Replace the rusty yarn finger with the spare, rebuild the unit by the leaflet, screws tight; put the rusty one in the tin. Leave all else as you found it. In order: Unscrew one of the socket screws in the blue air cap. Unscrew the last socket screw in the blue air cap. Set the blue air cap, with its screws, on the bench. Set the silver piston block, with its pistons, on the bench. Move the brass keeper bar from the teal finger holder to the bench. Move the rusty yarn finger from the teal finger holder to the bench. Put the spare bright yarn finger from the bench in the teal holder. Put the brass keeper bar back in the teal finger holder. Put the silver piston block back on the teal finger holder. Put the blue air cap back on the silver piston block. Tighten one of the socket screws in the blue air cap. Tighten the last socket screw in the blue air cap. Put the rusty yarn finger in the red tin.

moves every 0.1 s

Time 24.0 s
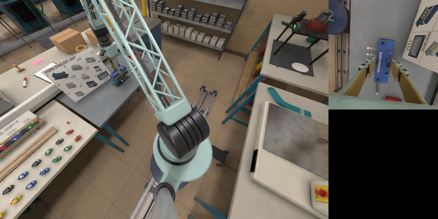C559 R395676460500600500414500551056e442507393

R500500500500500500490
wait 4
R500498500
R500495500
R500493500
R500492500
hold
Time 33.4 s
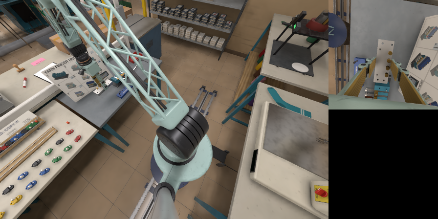C559 R370683412501600501414500551056e420501368

R491534483
R497534492
R499531498
R501520501
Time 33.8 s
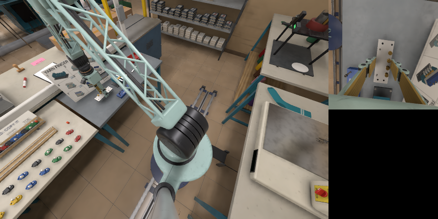C559 R368698407501600500414501551056e413511370

R501509501
hold
hold
R500499500
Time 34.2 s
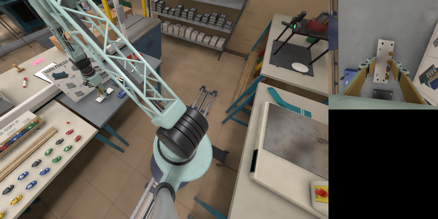C559 R368701408500600500414500551056e412513371

hold
R500501500500500500522
hold
hold
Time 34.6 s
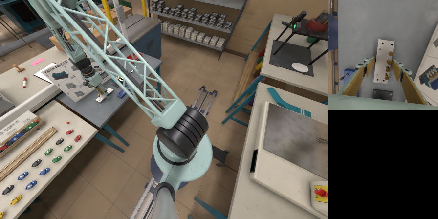C559 R368701408500600500414500551075e412513371

hold
hold
hold
R500491500
R500480500
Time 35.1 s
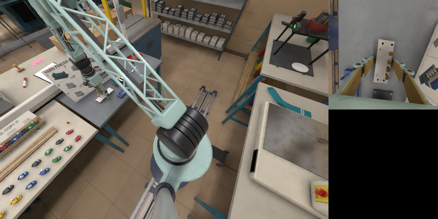C559 R368700408500600500414500551078e413512371

R500469500
R501466501500500500460
R504470506500500500460
R509476514500500500460
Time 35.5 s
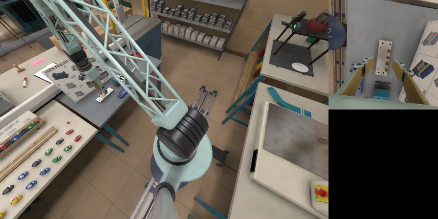C559 R369686409499600501414499551069e418502367

R516484524499500499465
R521486533
R525490539
R527493541
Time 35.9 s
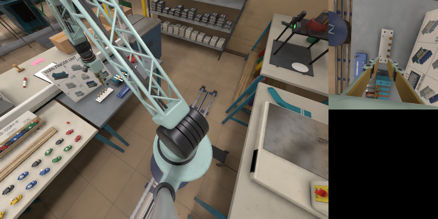C559 R376680420500600500414500551034e427499374

R527496541
R527498541
R527501541
R527502541
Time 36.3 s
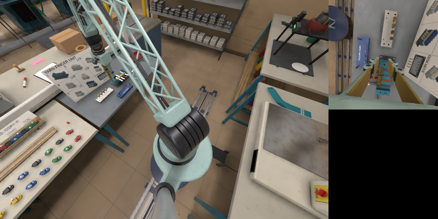C559 R389679440500600499414500551034e436502384

R525504539
R523506534
R516510525
R511511516
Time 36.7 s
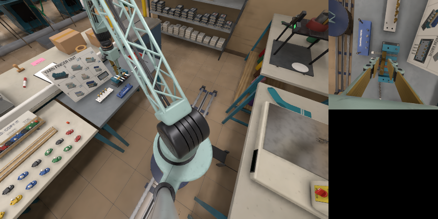C559 R399681454500600498414500551034e443506393

R505511508
R502510502
R500509500
R499506500
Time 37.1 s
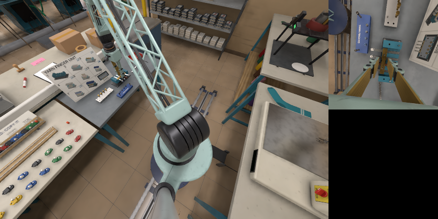C559 R400686457500600499414500551034e443510396

hold
hold
hold
R500500500500500500466
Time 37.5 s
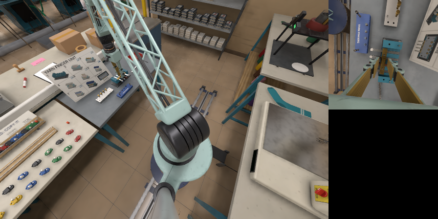C559 R400686457500600500414500551034e442510396

hold
hold
hold
hold
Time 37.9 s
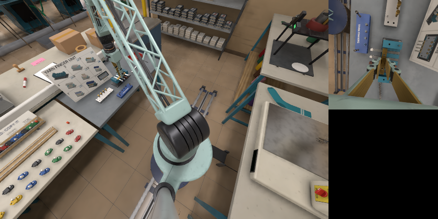C559 R400686457500600500414500551018e442510396

hold
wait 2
R500490500
R501481500
R507480500
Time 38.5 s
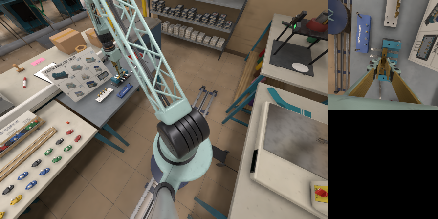C559 R400682457500600500414500551017e443507394

R515488502
R526495504
R535498504
R542505504
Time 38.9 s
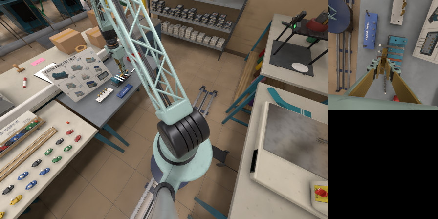C559 R409679458500600500414500551017e450502395

R544512505
R542521505
R536529505
R524533503
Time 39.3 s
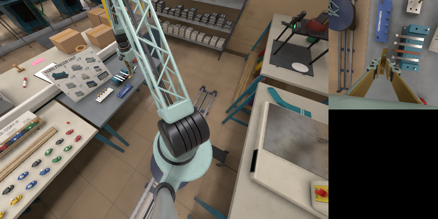C559 R429688460499600499414499551017e459505402

R513532501
R505526500
R501519500
R500512500
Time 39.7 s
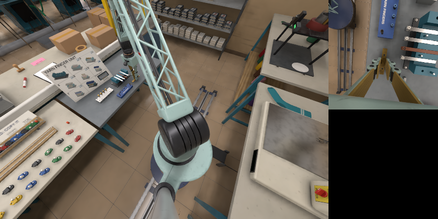C559 R432699460500600499414500551017e459513407

R499508500
hold
R500500500
hold
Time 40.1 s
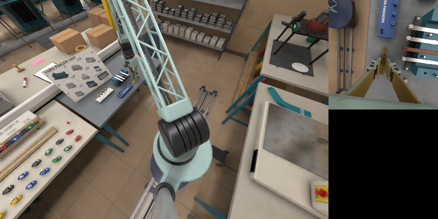C559 R432702460500600500414500551017e458515408

hold
R500500500500500500516
hold
hold
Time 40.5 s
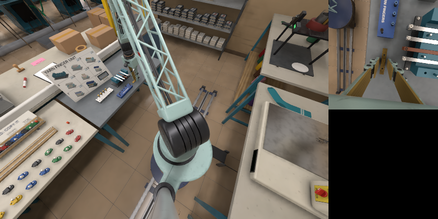C559 R432702460500600500414500551034e458515408

hold
hold
hold
R500491500
R499482500500502500482
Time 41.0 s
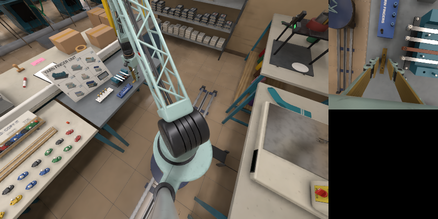C559 R432699460500600500414500551034e458514407

R498477499500508500500
R497479499500515500500
R494480499500523500500
R491480498500530500500
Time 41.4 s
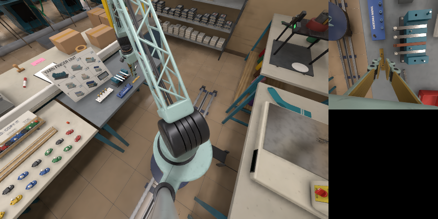C559 R430690460500600501432499573016e459506403

R488483498499534500500
R486484497499534500500
R483487497499534500500
R481490496499534500500
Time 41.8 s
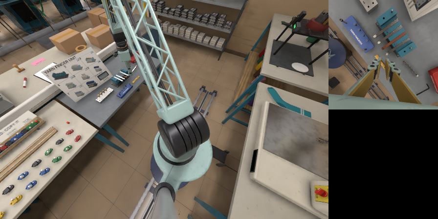C559 R424684459500600500472500596016e457503399

R479493496500534500500
R479494495500534500500
R479497496500534500500
R479500496500532501500
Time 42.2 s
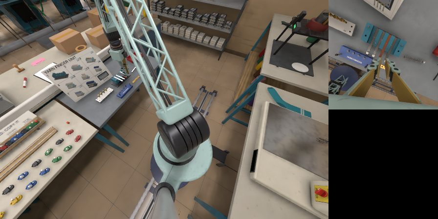C559 R414681457500600500530499596016e452502396

R481504496500526501500
R484508497500519501500
R490515498500510500500
R497519499
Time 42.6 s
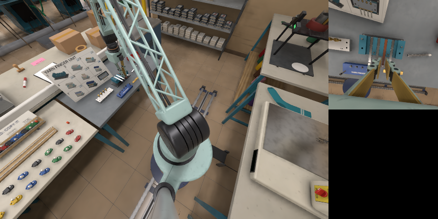C559 R409686456501600500552499586016e447506396

R500515500500500501500
R501508501500500501484
R501502500
hold
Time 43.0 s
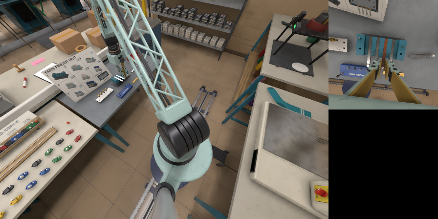C559 R409689456500600500552500586010e446509397

hold
R500500500
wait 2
R500493500
R500486500
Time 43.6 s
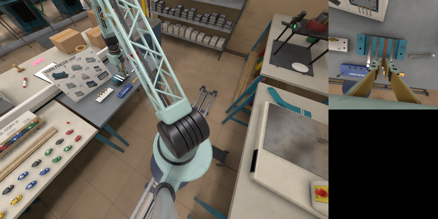C559 R409689456500600500552500586009e446508397

R500479500
R501478501500499500500
R506481506499494500500
R514486512499488500500
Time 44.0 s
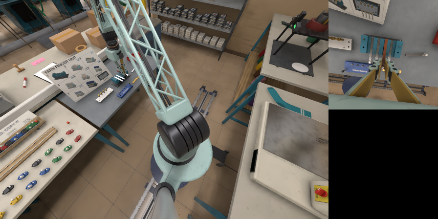C559 R410679457500600501548499588009e449502395

R524492522499481500500
R532495529500475500500
R538500534501473500500
R540505535501474500500
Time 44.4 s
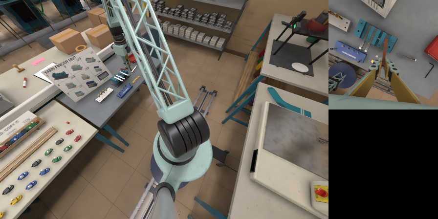C559 R423677468500600499515501599009e459503400

R541509535501473500500
R540513535501473500500
R537521534502473500500
R532528530502474499500
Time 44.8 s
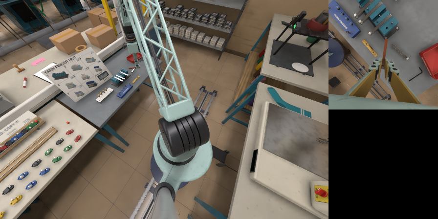C559 R440683483499600498474501597009e470511411

R523534521502479499500
R514536512503485499500
R506530505503492500500
R501521501
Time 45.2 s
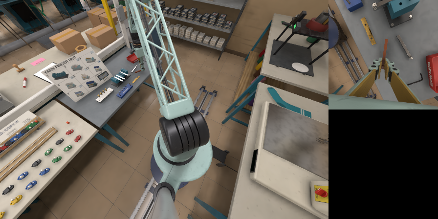C559 R447698490500600499452501588009e473523419

R499512499
R499507499
hold
R500501500
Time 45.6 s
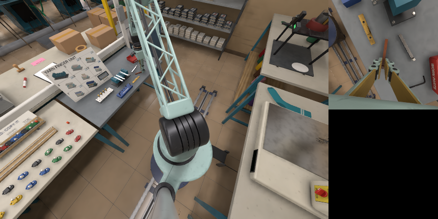C559 R447702490500600500452499587009e472525420

hold
hold
R500501500500500500524
hold
hold
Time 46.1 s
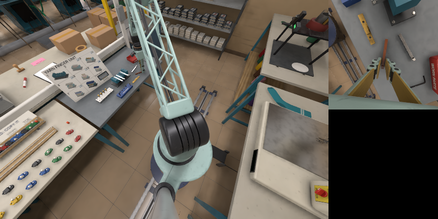C559 R447702490500600500452499588024e472525420

hold
hold
hold
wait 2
R500493499
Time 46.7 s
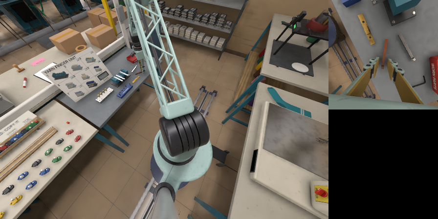C559 R447702490500600500452500588034e472525420

R498486500500499500500
R493476505500493500500
R486471511500487499500
R478475517499479499500
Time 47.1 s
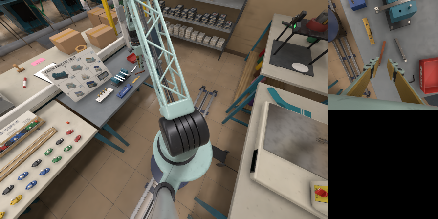C559 R443691493500600501440499580034e471520417

R471484523499473500500
R468495526500471500500
R468501526500472500500
R472510522501477500500
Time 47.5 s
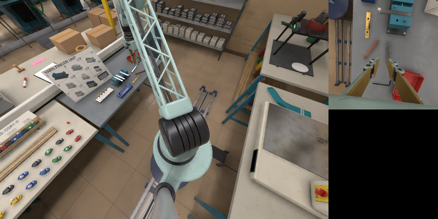C559 R430689504501600499412501548034e465528419

R480518516501483501500
R490515508501491501500
R496508504
hold
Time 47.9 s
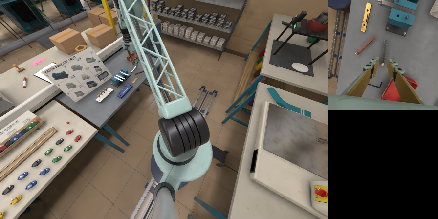C559 R426694507501600499407502538034e461537421

hold
R501500500501500501500
hold
R500500500
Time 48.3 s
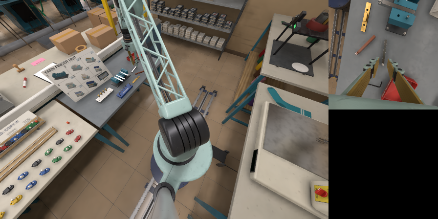C559 R426694507500600500407500538034e462536421

R499502500500500500490
R500511500500499500500
R500519499
R499517500
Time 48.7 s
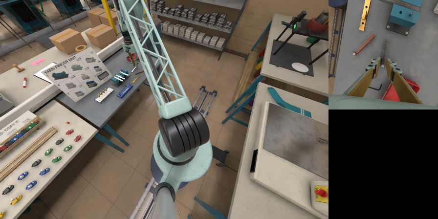C559 R426699506500600500407500537024e461539422

R499509500
R500505500
R501506500
R500504500
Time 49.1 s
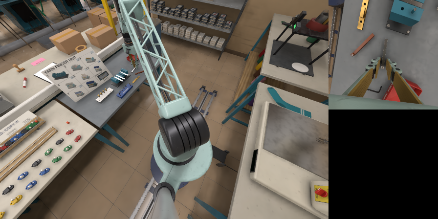C559 R426702507500600500407500537024e461541423

hold
R500499499500499500476
hold
R500500500
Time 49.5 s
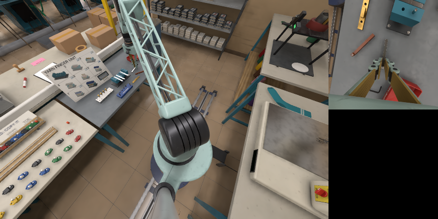C559 R426702506500600500407500536010e461541423

hold
hold
hold
R500495500
R500489500500502500500
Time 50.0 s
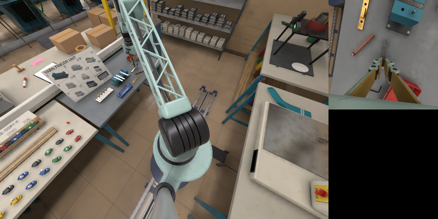C559 R426701506500600500407500536009e461541423

R499477497500507500500
R498468494499514500500
R496463488498523500500
R494465481497529501500
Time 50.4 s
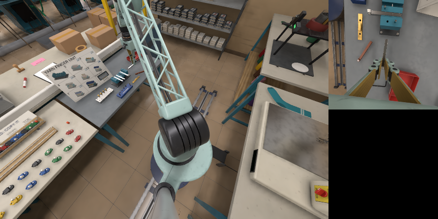C559 R425689504499600500417499555009e462531419

R492469475498532501500
R491473470498532501500
R489479466497532501500
R488483464497532501500
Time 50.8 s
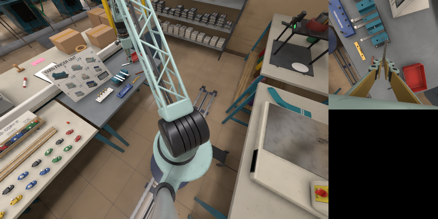C559 R420676489496600500458498591009e461515410

R487487463497532502500
R488491462497532502500
R488495461498532502500
R487499460498531502500
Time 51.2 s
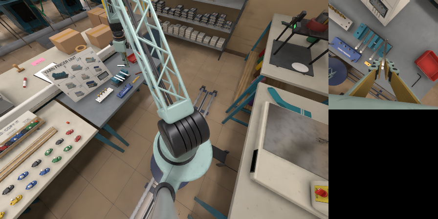C559 R414673472493600502507498600009e458503400

R487502461498531502500
R488507463498531501500
R490514469499526501500
R492521477499518501500
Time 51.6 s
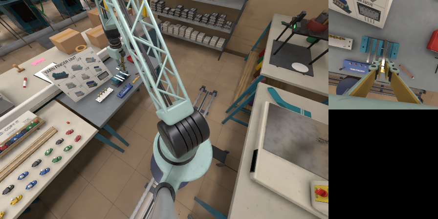C559 R410678458493600505547499588009e453498393

R496525488499509501500
R499523496
R500514500
hold
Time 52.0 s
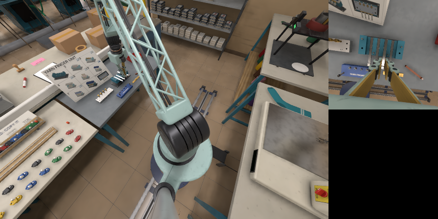C559 R409686455493600504551500586009e450503395

hold
hold
hold
R500500500
R500502500
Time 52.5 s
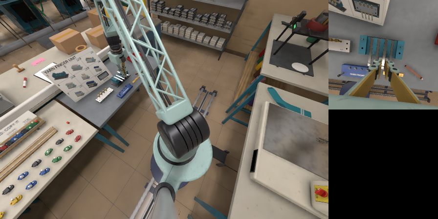C559 R409686455492600505551500586009e450503396

R500504500
R500505500
R500504500
R500501500
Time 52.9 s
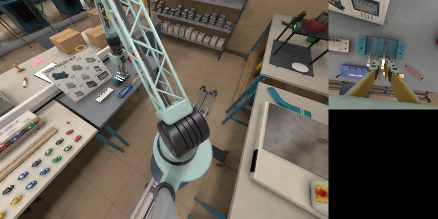C559 R409688455492600505551500586009e449505396

hold
hold
R499500500499500499500
R499500500498500497500
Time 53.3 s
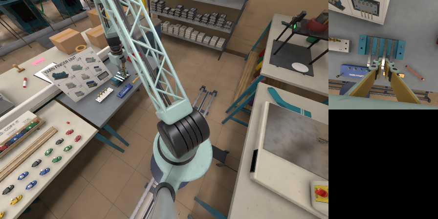C559 R409688455493600504551500586009e449505396

R499501500498500496500
R500502500498500495500
R499502501498500496500
R499503500
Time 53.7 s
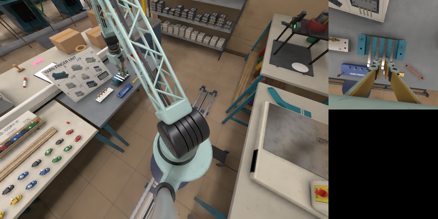C559 R408688456500600500551500586009e447508397

R500503500500500499500
R501502500
hold
hold
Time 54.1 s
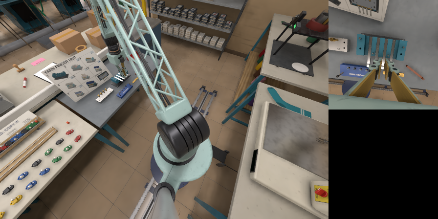C559 R409689456500600500551500586009e446509397

hold
R500500500500500500510
R500500500500500500506
hold
hold
